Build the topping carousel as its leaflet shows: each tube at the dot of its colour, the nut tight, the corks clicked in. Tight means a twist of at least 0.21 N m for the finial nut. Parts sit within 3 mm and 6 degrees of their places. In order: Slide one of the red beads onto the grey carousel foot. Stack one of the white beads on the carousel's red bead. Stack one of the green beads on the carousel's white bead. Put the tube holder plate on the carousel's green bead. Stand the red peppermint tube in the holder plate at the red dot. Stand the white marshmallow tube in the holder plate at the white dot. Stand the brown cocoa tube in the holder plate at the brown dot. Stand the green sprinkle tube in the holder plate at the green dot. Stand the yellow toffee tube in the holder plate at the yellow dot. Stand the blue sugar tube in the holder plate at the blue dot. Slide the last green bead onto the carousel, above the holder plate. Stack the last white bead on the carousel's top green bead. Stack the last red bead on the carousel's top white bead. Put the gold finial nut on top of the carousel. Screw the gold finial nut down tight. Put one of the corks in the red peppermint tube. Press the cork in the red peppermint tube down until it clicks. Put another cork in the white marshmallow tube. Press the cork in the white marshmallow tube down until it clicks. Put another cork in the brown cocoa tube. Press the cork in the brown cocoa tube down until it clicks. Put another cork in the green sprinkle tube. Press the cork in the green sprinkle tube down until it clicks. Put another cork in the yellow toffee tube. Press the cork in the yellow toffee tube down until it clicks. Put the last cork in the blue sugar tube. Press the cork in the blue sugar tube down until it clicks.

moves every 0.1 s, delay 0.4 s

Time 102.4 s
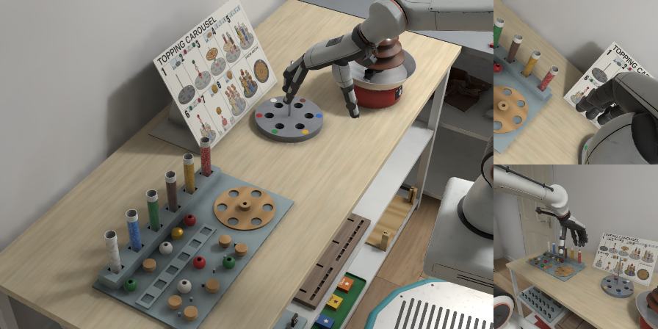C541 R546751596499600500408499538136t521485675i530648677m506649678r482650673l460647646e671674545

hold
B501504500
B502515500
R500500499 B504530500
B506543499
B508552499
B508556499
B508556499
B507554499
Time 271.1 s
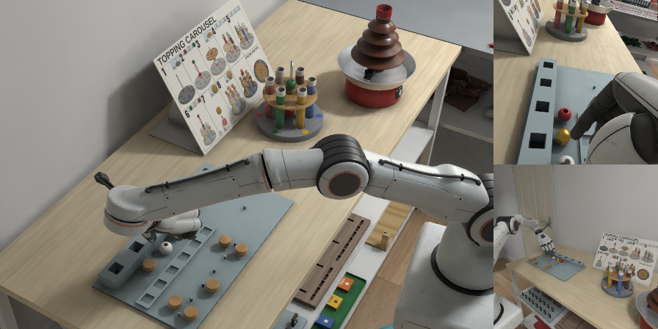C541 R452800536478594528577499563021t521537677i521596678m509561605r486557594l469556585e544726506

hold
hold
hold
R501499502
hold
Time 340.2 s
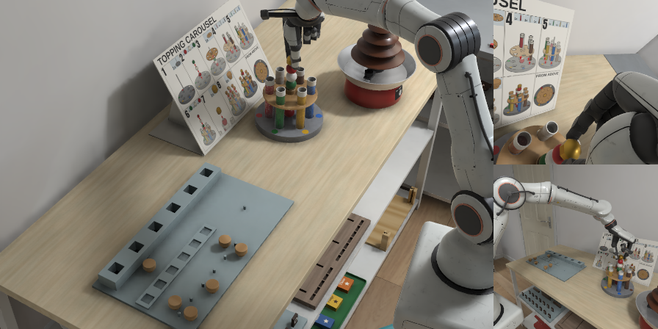C541 R533765669500600500492500600011t519544677i524588679m509563599r486559588l469558580e599684554

Rt491499500i508500500
Rt484504500i514496500
Rt484509500i516492500
Rt490510499i510491499
Rt500510500i501491499
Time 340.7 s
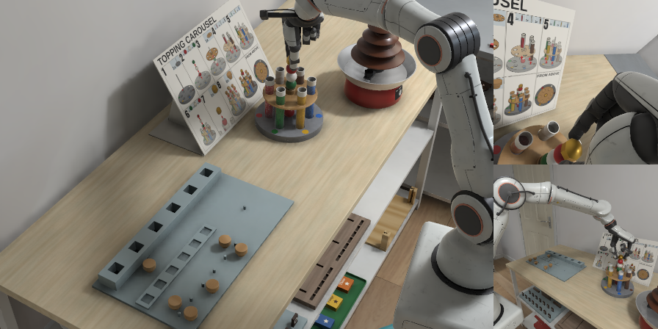C541 R532765669500600500492500600017t517540677i525592679m509563599r486559588l469558580e599684554

Rt507511500i495489498
Rt510512499i493488497
Rt511507500i495492498
Rt511507499i495492497
Rt512507499i495493497
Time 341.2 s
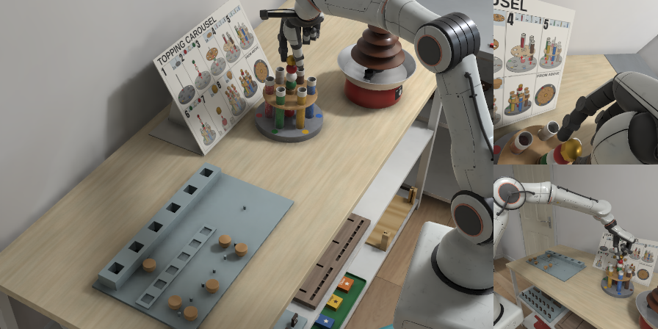C541 R532765669500600500492500600000t503552677i539580678m509563599r486559588l469558580e599684554

Rt512507497i494492496
Rt513508497i493492496
Rt513509497i493491496
Rt512510497i493490497
Rt511512496i494489496
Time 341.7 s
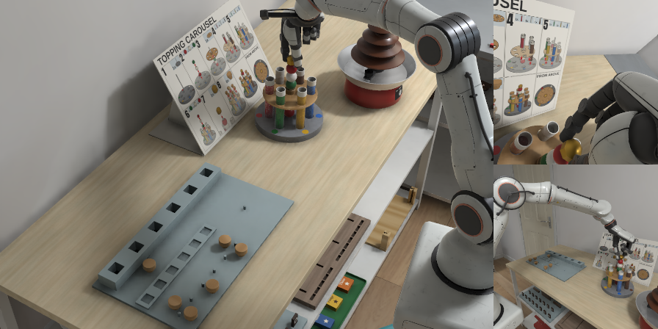C541 R532765669500600500492500600004t508548677i534584679m509563599r486559588l469558580e599684554

Rt510513496
Rt503499500i497502500
Rt501496500i499504500
Rt500496500i501504500
Rt494498500i506502500
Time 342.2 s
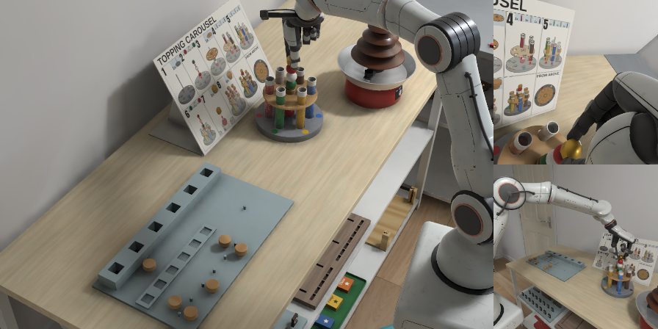C541 R532766669500600500492500600010t520544677i522588679m509563599r486559588l469558580e599684554

Rt487502500i513498500
Rt483507500i516493500
Rt486509500i512491500
Rt495510499i504491499
Rt505511499i497490498
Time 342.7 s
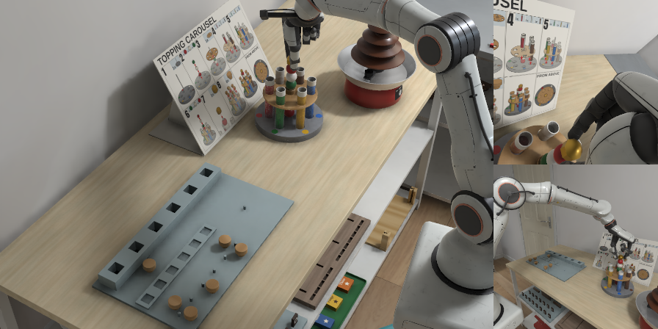C541 R532765669500600500492500600016t514541677i529592679m509563599r486559588l469558580e599684554

Rt510512499i494488497
Rt511507500i494491498
Rt511507499i495492497
Rt512507499i495492497
Rt512507498i494492496
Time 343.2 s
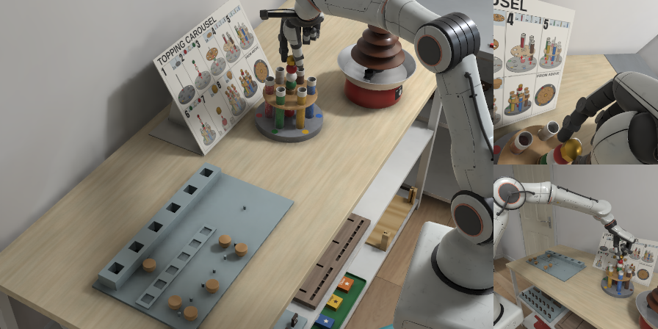C541 R532765669500600500492500600000t503552677i539581679m509563599r486559588l469558580e599684554

Rt513507498i493492496
Rt514508497i492491496
Rt514510497i493490496
Rt513511496i494489496
Rt511513496i496488496
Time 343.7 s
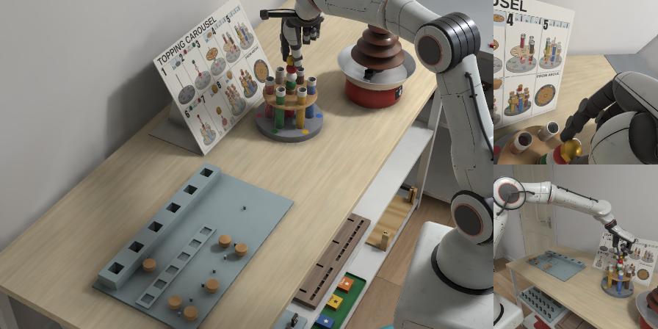C541 R532765669500600500492500600005t508548677i533585679m509563599r486559588l469558580e599684554

Rt505500500i497500500
Rt502497500i499503500
Rt501496500i500504500
Rt496497500i503502500
Rt489500500i509499500
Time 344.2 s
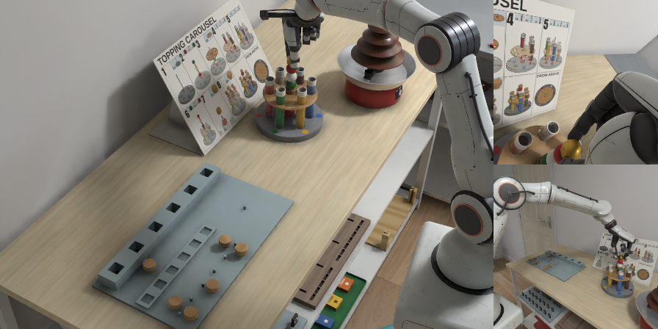C541 R532765669500600500492500600011t520544677i522589679m509563599r486559588l469558580e599684554

Rt484506500i515495500
Rt485509500i515492500
Rt492510499i508491499
Rt501510499i500490498
Rt508512499i494488497
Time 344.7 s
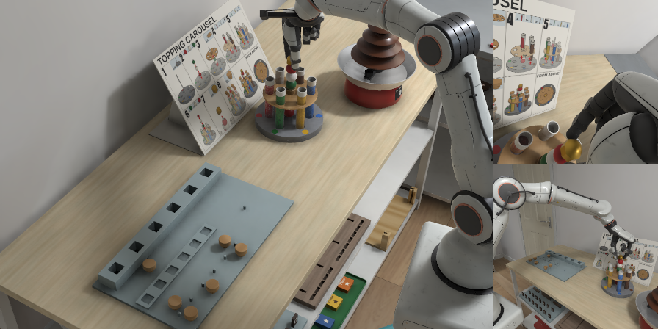C541 R532765669500600500492500600014t510542677i532590679m509563599r486559588l469558580e599684554

Rt510511499i494488497
Rt511507500i495491498
Rt511507499i494492497
Rt512507498i493492496
Rt513507498i493492496
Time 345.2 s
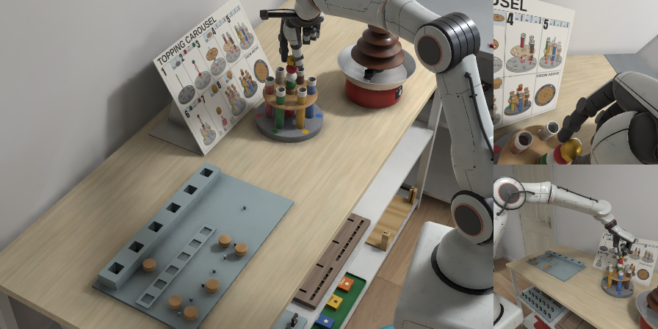C541 R532765669500600500493500600000t503552677i538581679m509563599r486559588l469558580e599684554

Rt514508498i493491496
Rt514510497i493490496
Rt513511497i493489496
Rt512513496i495488496
hold
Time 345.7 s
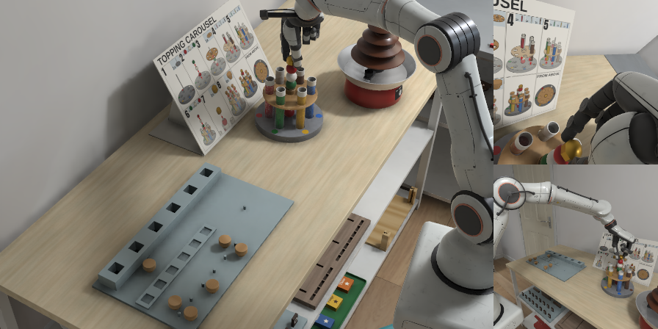C541 R532765669500600500492500600007t510546677i531586679m509563599r486559588l469558580e599684554

Rt501498499i498501499
Rt499495500i499504500
Rt498496500i502504500
Rt492499500i507501500
R501499499t486504500i514497500
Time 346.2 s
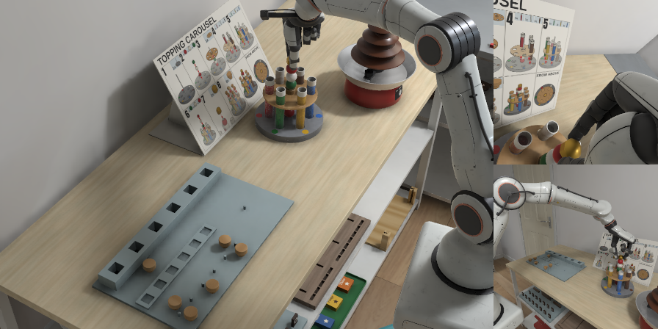C541 R532766669500600500492500600011t521543677i522589679m509563599r486559588l469558580e599684554

Rt483508500i515492500
Rt488509500i511491500
Rt498510499i503491499
Rt506511499i496489498
Rt510512499i493488497
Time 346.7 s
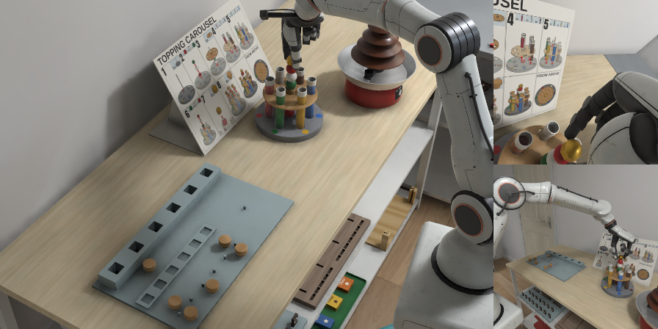C541 R532765669500600500492500600011t506544677i536588679m509563599r486559588l469558580e599684554

Rt511507500i495492498
Ri495493497
Rt512507499i495493497
Rt512507498i494492496
Rt512508497i493492496
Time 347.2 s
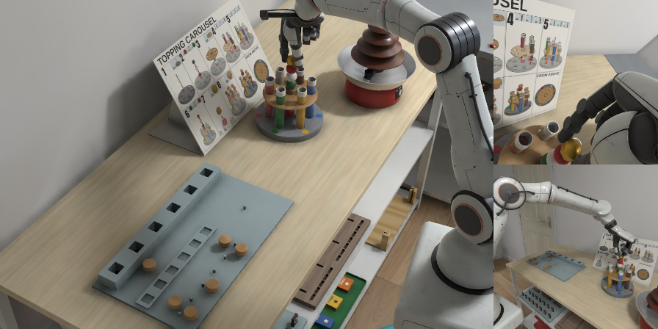C541 R532765669500600500492500600000t504551677i537581679m509563599r486559588l469558580e599684554

Rt513509497i493491496
Rt513510497i493490496
Rt512511496i494489496
Rt510512496i496488496
Rt504499500i497501500
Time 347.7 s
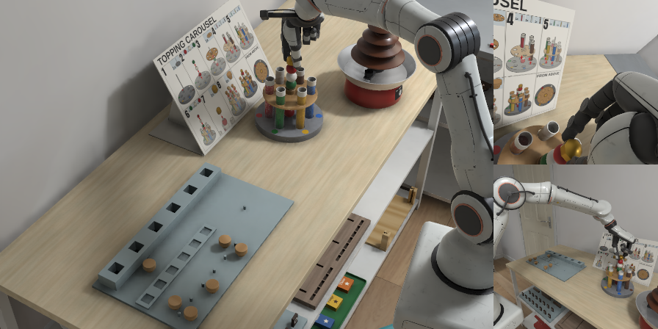C541 R532766669500600500492500600007t512546677i530586679m509563599r486559588l469558580e599684554

Rt502496500i499504500
Rt500496500i500504500
Rt495498500i504502500
Rt488502500i511499500
Rt483507500i515494500
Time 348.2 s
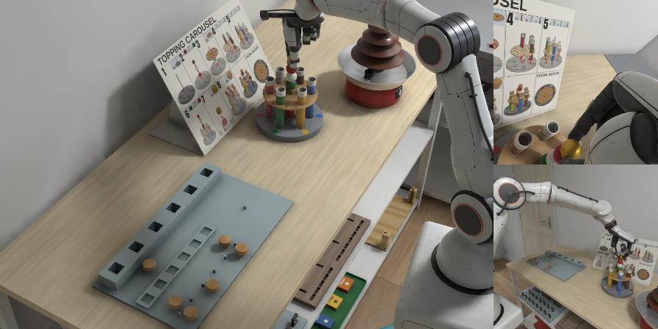C541 R532765669500600500492500600013t521542677i522590679m509563599r486559588l469558580e599684554

Rt485509500i514491500
Rt494509499i507491499
Rt504510499i499490498
Rt510512499i494488497
Rt511507500i494491498
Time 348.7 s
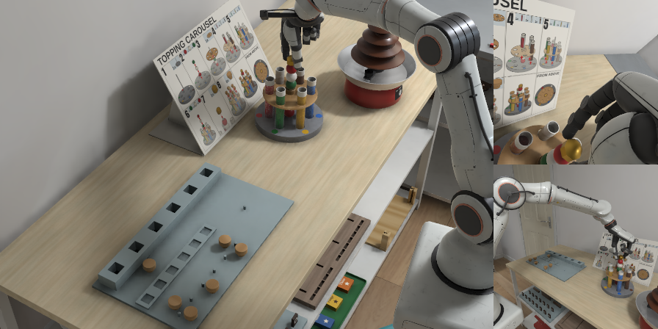C541 R532765669500600500492500600008t503546677i539586679m509563599r486559588l469558580e599684554

Ri494492497
Rt511507499i494492497
R501500499t512507498i494492496
Rt513507497i493492496
Rt514508497i493491496
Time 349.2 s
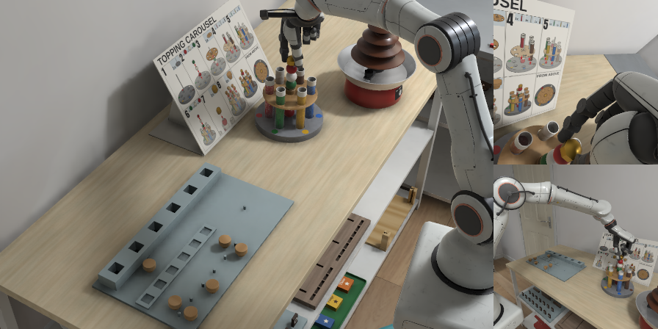C541 R532765669500600500492500600000t505551677i537581679m509563599r486559588l469558580e599684554

Rt514510497i493490496
Rt513511497i494489496
Rt511512497i495488497
Rt505500500i496500500
Rt503498500i498502500
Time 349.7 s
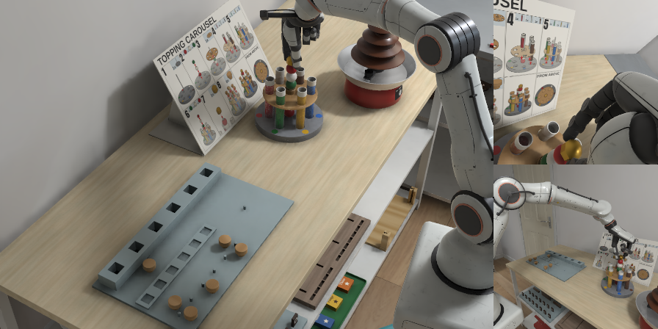C541 R532766669500600500492500600009t513545677i528587679m509563599r486559588l469558580e599684554

Rt501496499i499504499
Rt498497499i502503499
Rt491499500i509500500
Rt485504500i515496500
Rt483509500i515492500
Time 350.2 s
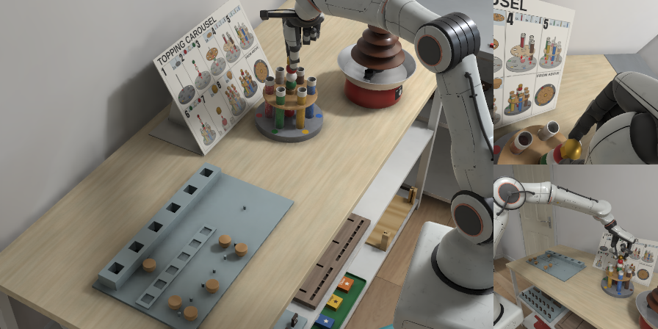C541 R532766669500600500492500600014t521542677i522591679m510563599r486559588l469558580e599684554

Rt490510500i509491500
Rt499510500i501491499
Rt507511499i495489497
Rt510511499i493488497
Rt511507500i495491498
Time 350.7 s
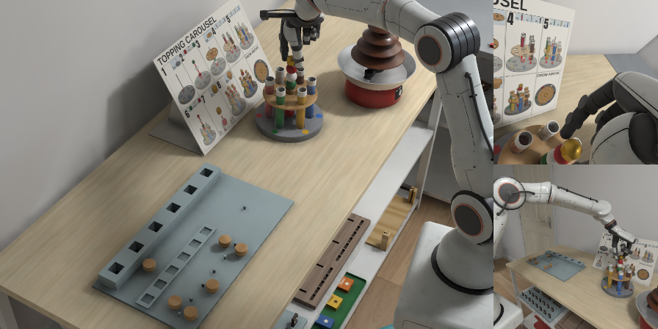C541 R532766669500600500492500600005t501548677i540585679m509563599r486559588l469558580e599684554

Rt511506499i495492497
Rt512507499i494492497
Rt513507498i494492496
Rt513508498i493491496
Rt514509497i493491496
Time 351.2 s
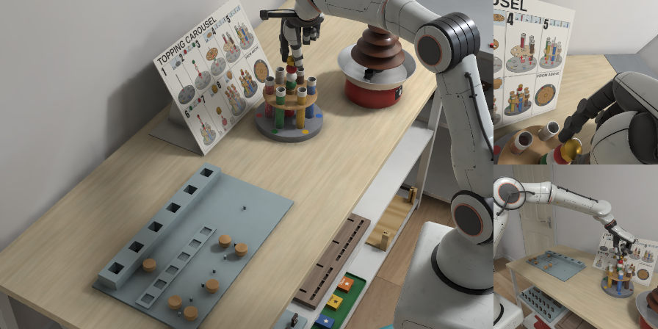C541 R532765669500600500492500600001t505551677i537582679m509563599r486559588l469558580e599684554

Rt514510497i493490496
Rt513512496i495489496
Ri497488496
Rt503499500i497501500
Rt501496500i499504500
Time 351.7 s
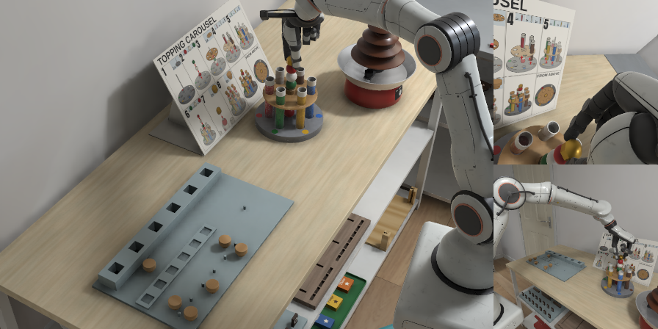C541 R532766669500600500492500600009t515545677i527588679m509563599r486559588l469558580e599684554

Rt500496500
Rt494498500i506501500
Rt487502500i512498500
Rt483507500i516493500
Rt486509499i513492499
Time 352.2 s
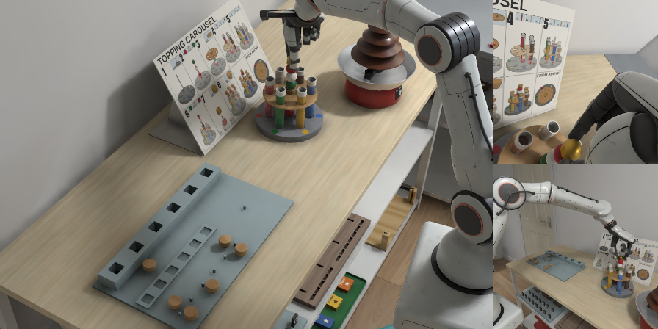C541 R532766669500600500492500600015t520541677i522592679m509563599r486559588l469558580e599684554

Rt496510499i505491499
Rt505511499i497490498
Rt510512499i493488497
Rt511508500i494491498
Rt511507500
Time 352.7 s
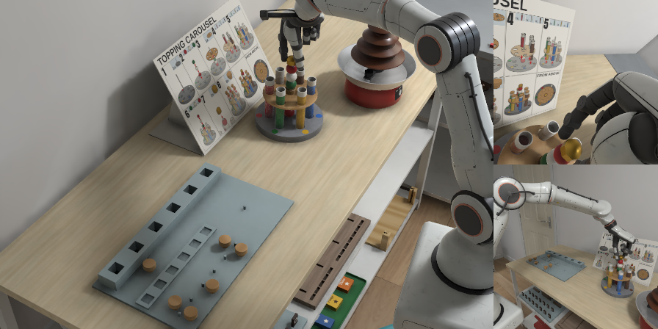C541 R532766669500600500492500600003t501549676i541583678m509563599r486559588l469558580e599684554

Rt512507499i495492497
Rt512507498i493492496
Rt513507498i492492496
Rt514509497i493491496
Rt514510497i493490496
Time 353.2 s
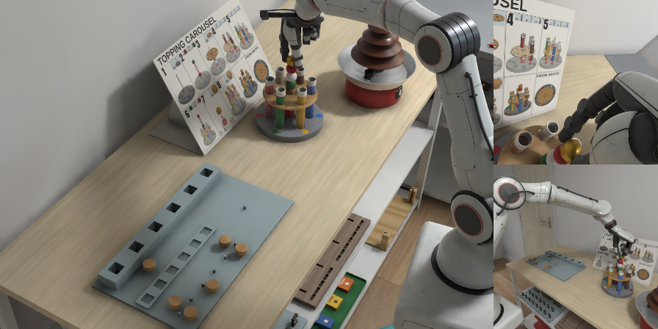C541 R532765669500600500492500600001t505550677i537582679m509563599r486559588l469558580e599684554

Rt513511497i494489496
Rt511512496i496488496
Rt504500500i497500500
Rt502497500i499503500
Rt501496500i500504500
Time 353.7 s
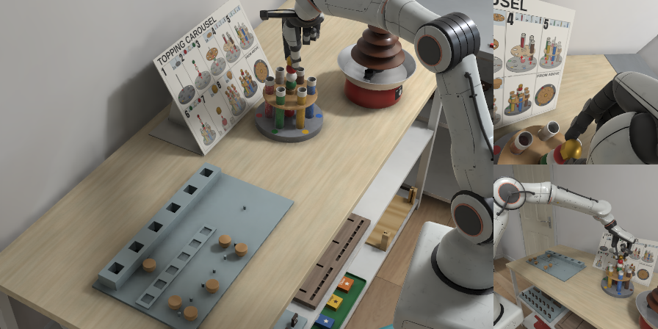C541 R532766669500600500492500600010t516544677i525588679m509563599r486559588l469558580e599684554

Rt497497499i503502499
Rt490500500i510499500
Rt484506500i515495500
Rt484509500i515492500
Rt491510499i507491499
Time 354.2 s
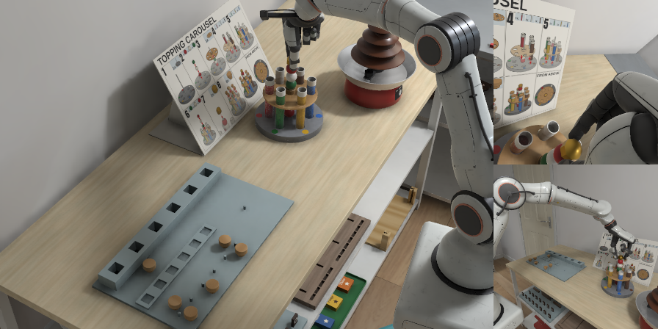C541 R532766669500600500492500600016t520540677i523592679m509563599r486559588l469558580e599684554

Rt501510499i499490498
Rt508512499i494488497
Rt510511499i494488497
Rt511507500i495491498
Rt512507499i495492497
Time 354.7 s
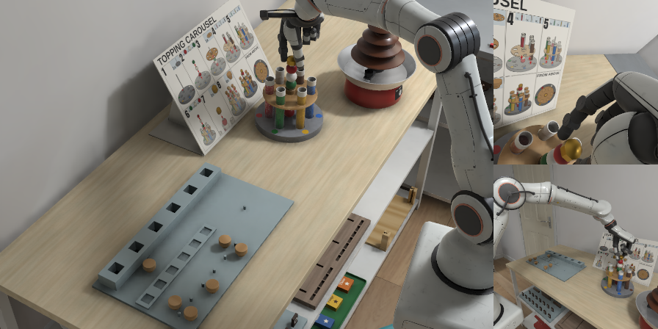C541 R532766669500600500492500600000t502551676i540582678m509563599r486559588l469558580e599684554

Rt513506499i494492497
Rt513507498i493492496
Rt514508498i493492496
Rt514509497i492491496
Rt513511497i493489496
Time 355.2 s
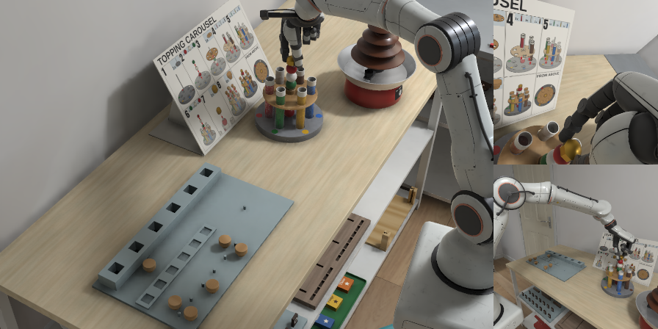C541 R532765669500600500492500600002t506549677i536583679m509563599r486559588l469558580e599684554

Rt512512496i495488496
hold
Rt503498500i498502500
Rt501496500i499504500
Rt499496500i501504500
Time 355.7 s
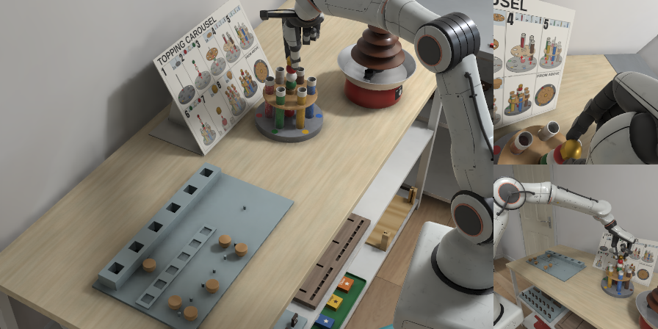C541 R532766669500600500492500600010t517544677i524588679m509563599r486559588l469558580e599684554

Rt493499500i507501500
R500499499t486503500i513497500
Rt483508500i515492500
R501499499t488510500i511491500
Rt497510499i503491499
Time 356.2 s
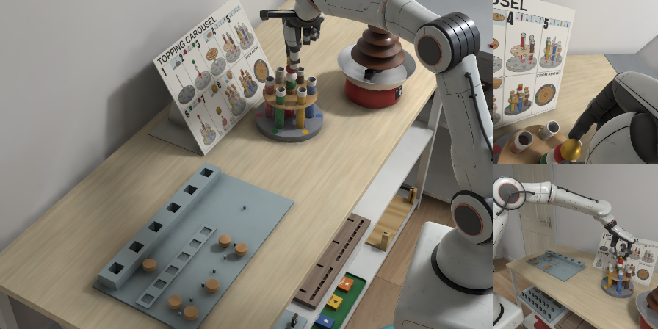C541 R532766669500600500492500600016t518540677i525592679m509563599r486559588l469558580e599684554

Rt506511499i496489498
Rt510512499i493488497
Rt511507500i494491497
Rt511507499
Rt512506499i495492497
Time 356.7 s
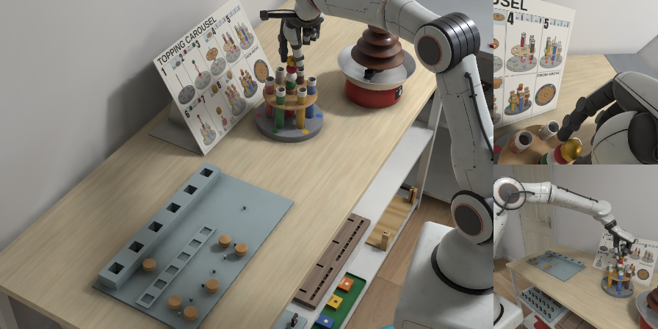C541 R532766669500600500492500600000t502552677i539581679m509563599r486559588l469558580e599684554

Rt513507498i494492496
Rt514507498i493492496
Rt514508497i492491496
Rt514510497i493490496
Rt513511497i494489496
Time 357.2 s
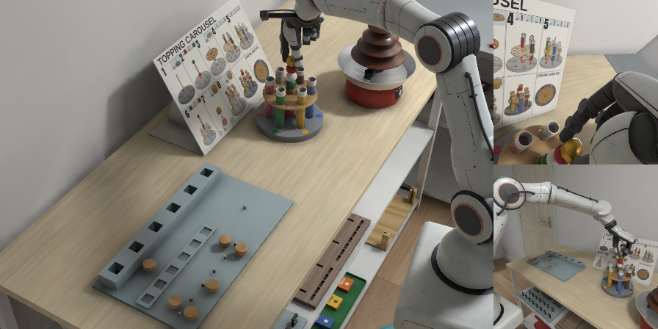C541 R532766669500600500492500600003t506549677i535584679m509563599r486559588l469558580e599684554

hold
Rt504499500i497500500
Rt502496500i499503500
Rt501496500i500504500
Rt496497499i505502499
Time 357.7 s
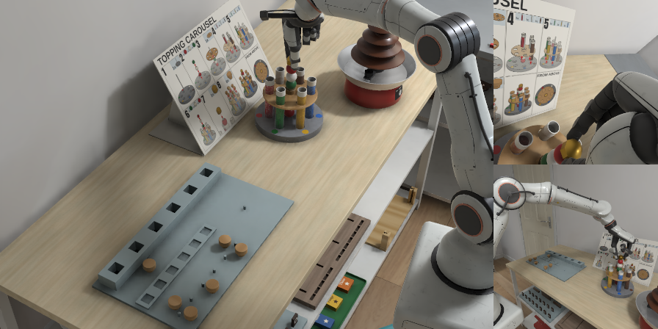C541 R532766669500600500492500600010t519544677i523588679m509563599r486559588l469558580e599684554

Rt488501500i511499500
Rt483506500i515494500
Rt485509500i513491500
Rt494510499i506491499
Rt503511499i498490498
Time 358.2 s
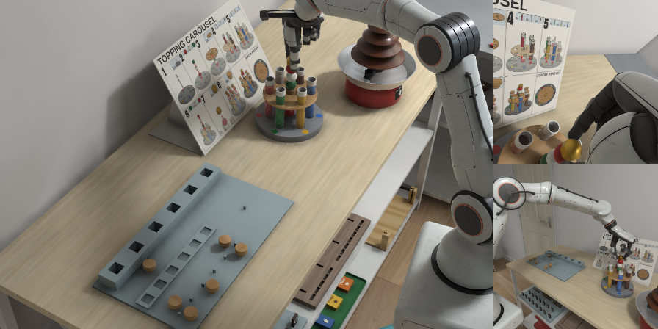C541 R532766669500600500492500600016t515540677i528592679m509563599r486559588l469558580e599684554

Rt509512499i494489497
Rt511508500
Rt511507500i495492498
Rt511507499i495492497
Rt512507499i494492497
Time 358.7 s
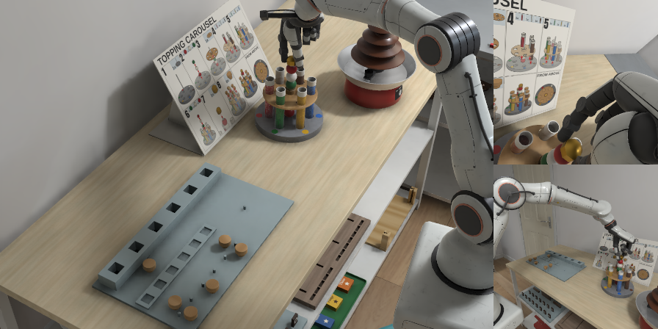C541 R532766669500600500492500600000t503552677i538581678m509563599r486559588l469558580e599684554

Rt513507498i493492496
Rt514508497i492492496
Rt515509497i493491496
Rt515510497i494490497
Ri496489497
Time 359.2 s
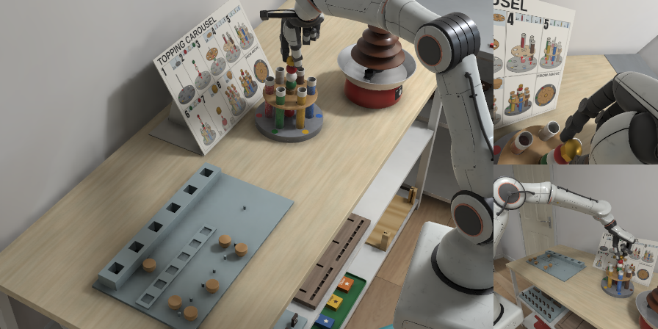C541 R532766669500600500492500600004t507549677i533584679m509563599r486559588l469558580e599684554

Rt506499500i495500500
Rt504497500i498502500
Rt503495500i499504500
Rt499497499i503503499
Rt491499500i508501500
